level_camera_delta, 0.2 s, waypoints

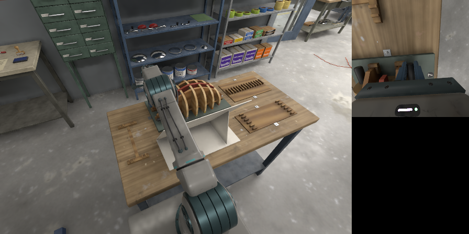R -160 704 754, -7 100 -5, -41 1 91, 18. Base. Camera 1610, 0 74 67, 100 0 0

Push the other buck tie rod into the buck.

R500500500500500500515 B500500500
